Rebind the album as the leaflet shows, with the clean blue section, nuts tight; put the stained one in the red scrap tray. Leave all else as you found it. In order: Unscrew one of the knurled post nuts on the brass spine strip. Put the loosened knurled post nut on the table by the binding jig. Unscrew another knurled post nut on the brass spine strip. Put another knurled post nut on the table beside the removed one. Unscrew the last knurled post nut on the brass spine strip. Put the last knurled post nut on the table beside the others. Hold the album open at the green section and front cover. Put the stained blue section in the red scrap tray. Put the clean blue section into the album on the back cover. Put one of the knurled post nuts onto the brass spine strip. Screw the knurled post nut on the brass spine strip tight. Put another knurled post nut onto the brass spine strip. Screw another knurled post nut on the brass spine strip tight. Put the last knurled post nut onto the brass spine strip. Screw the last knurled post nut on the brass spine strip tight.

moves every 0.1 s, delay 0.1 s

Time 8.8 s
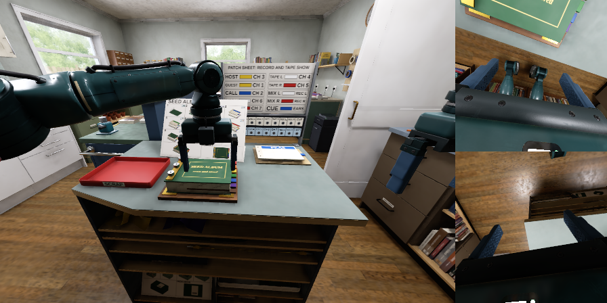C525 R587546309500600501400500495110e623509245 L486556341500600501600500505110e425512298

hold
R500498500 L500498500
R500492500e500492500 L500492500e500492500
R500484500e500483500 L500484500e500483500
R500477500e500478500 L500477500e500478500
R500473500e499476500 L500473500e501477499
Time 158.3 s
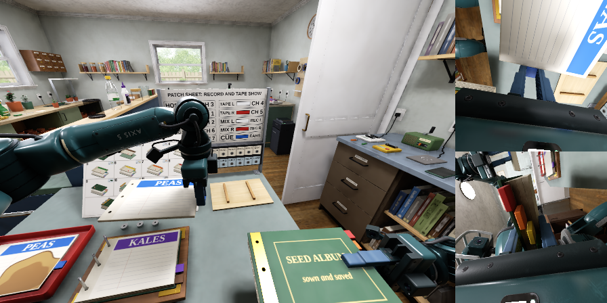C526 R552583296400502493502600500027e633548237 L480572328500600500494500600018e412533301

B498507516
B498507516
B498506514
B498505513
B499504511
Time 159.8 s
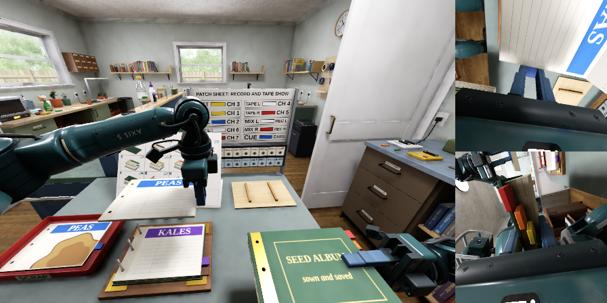C526 R552583296400502493502600500027e634548237 L480572328500600500494500600018e412533301

hold
hold
R500500500500500500500
hold
hold
hold
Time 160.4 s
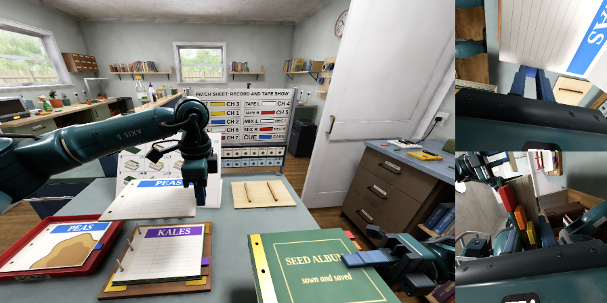C526 R552583296400505494505600500027e633548237 L480572328500600500494500600018e412533301

hold
hold
L501509496
L502520492
L503531488500499500500
L504537486
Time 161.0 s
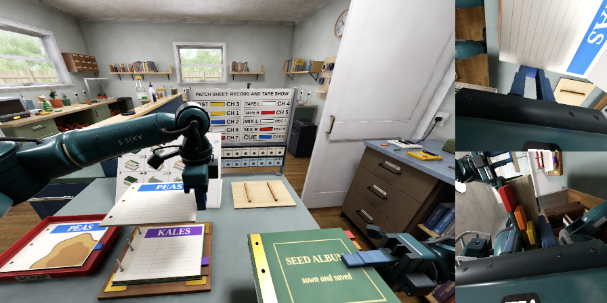C526 R552583296400504493504600500027e633548237 L481578326500600500494500600018e411537301

L504540485500499501500
L504538486
L503529489
L502520492500499500500
L500510496
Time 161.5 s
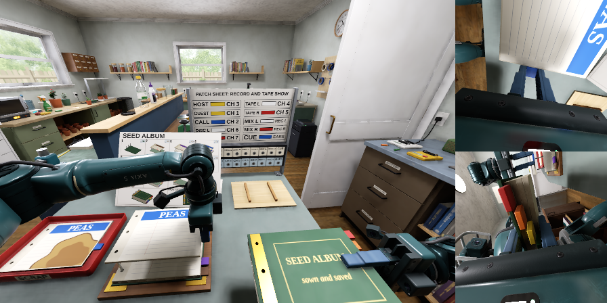C526 R552583296400504493504600500027e633548237 L483597320500600500493500600018e410546302

hold
L500499500
hold
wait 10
L496501501500501501500
L494503502
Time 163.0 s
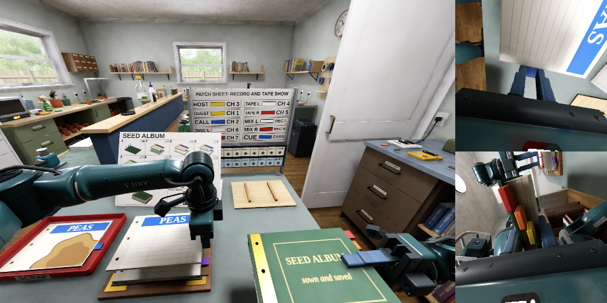C526 R552583296400504493504600500027e633548237 L483598319500600500492500600018e410546301

L495503502
hold
hold
hold
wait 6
L500502500
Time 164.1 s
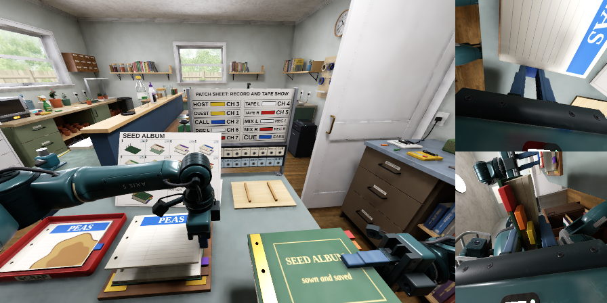C526 R552583296400504493504600500027e633548237 L481599320500600500493500600018e409547301

L500504500501500500500
hold
L499501499
L499500499500500501500
hold
hold
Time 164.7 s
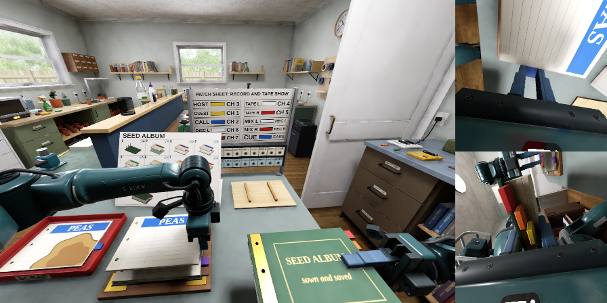C526 R552583296400504493504600500027e633548237 L481601320500600500493500600018e409547301

L500501500
L500503500
L500504500
L500504500
hold
hold
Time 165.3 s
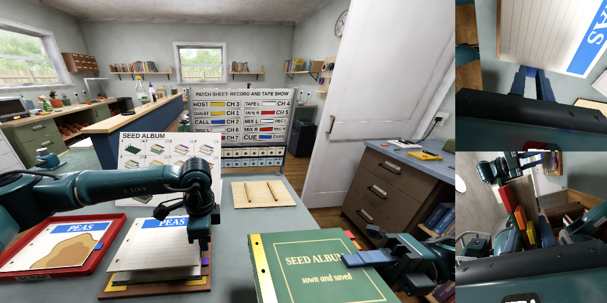C526 R552583296400504493504600500027e633548237 L481602320500600500493500600018e409548301

hold
L500505500
L500511500
L499514499
L499513500
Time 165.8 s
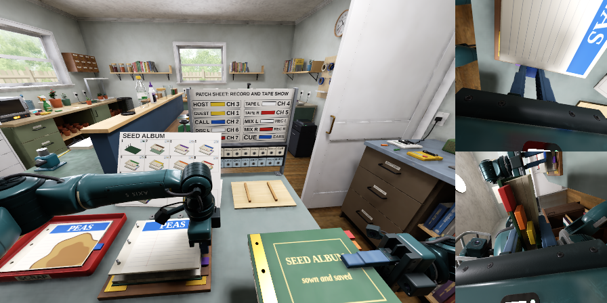C526 R552583296400504493504600500027e633548237 L481606320500600500493500600018e409550301

L499512500
L500511500500500500516
L500506500
L500502500
hold
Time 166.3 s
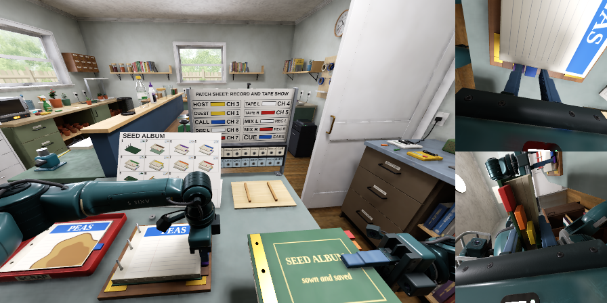C525 R552583296400504494504600500027e633548237 L481611320500600500493500600034e409553301

hold
hold
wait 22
L500487499500505500500
L500473500500509500500
L498463502501511500500
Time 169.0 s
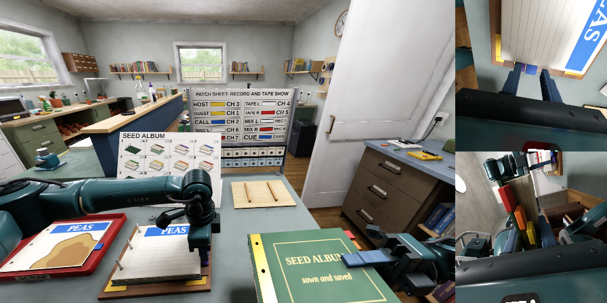C526 R552583296400504493504600500027e633548237 L481607320500600500498500600034e409552301

L495462505500511500500
L488470515500511500500
L480481527500511500500
L473491536500511501500
L469494542501511501500
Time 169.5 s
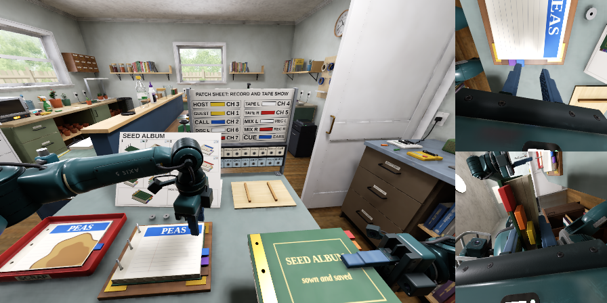C525 R552583296400504493504600500027e633548237 L475592328500600500518500598034e407544300

L468496543501511500500
L467496544501512500500
L468497543501512501500
L471497540501511501500
L476497532501511501500
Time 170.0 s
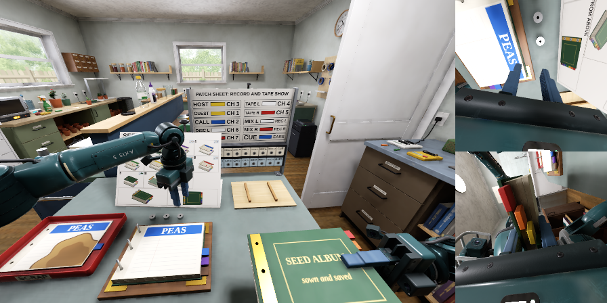C526 R552583296400504493504600500027e633548237 L458590350500600500538500593034e404543299

L483498522501511500500
L491499512
L498499504500502500500
L500500500
hold
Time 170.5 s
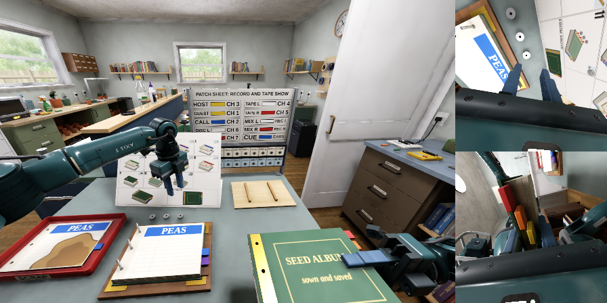C526 R552583296400504493504600500027e633548237 L452589359501600500549500587034e406543300

hold
hold
hold
L501500500
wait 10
R497498500
R487498504
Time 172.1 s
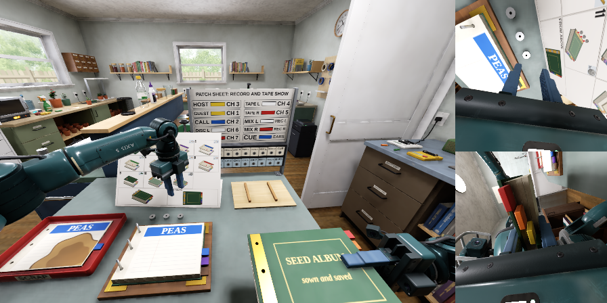C526 R552583296400504494504600500027e633548237 L452589359500600500549500587034e407543300

R474498509500500502500
R461499514500499501500
R452499516
R448499518
R447499518499499502500
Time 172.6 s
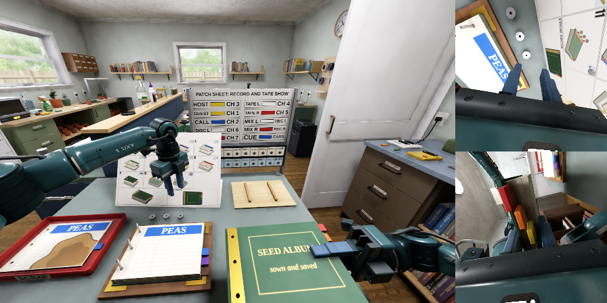C526 R534584302400506494506600500027e631551254 L452589359500600500549500587034e407543300

R448499518500499501500
R447499518500499501500e478509552
R447500519e474507552
R447499519500499501500e470509549
R448499519e466513545
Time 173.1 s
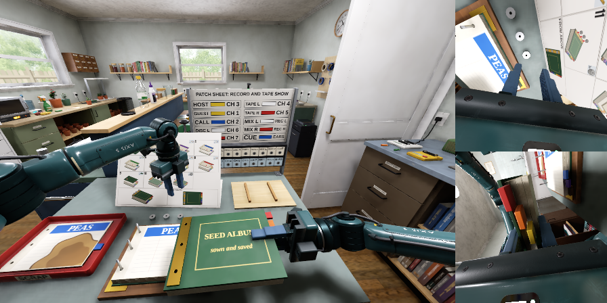C526 R505585312401507493507600500027e619554281 L452590359500600500549500587034e407543300

R448498519500499502500e464513541
R448499519500499502500
R448499519
R453500517501499501500
R460502515
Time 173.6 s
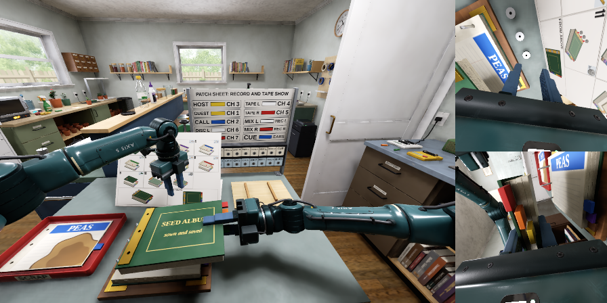C526 R480586320401509492509600500027e602558298 L452589358500600500549500587034e407543300

R474509510
R487514506
R496510502
hold
R500497500
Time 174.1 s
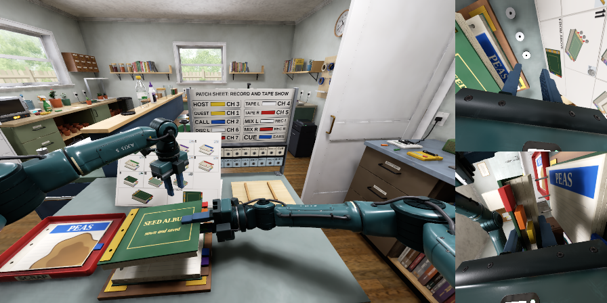C526 R468591325401510491510599501027e590563304 L452589358500600500549500587034e407543300

hold
hold
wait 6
R500499500
R501501501
R501503501
